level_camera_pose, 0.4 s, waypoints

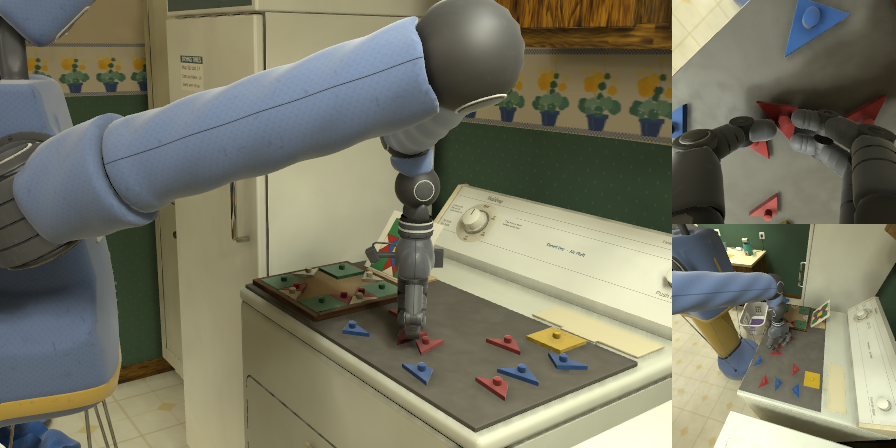R 141 498 1161, 0 100 0, 9 0 100, 15, tips 0 -20 159, 15 17 160, -15 18 160. Base. Camera 523, 0 25 97, 100 -1 0
R535625540500600500509500600015t500500500i500500500m500500500 B500500500

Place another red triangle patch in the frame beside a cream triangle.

R535626540500600501509499600003t500504500i500495500m500492500
